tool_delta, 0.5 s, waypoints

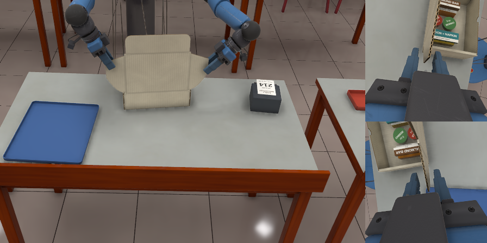R -233 818 1340, 47 88 7, 16 0 -99, 30. L 139 855 1398, -70 71 -11, -16 0 99, 29. Base. Camera 1045, 3 63 78, 100 -5 0

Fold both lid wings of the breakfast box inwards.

R501500517500500500470 L500501518500500500471 B500500500
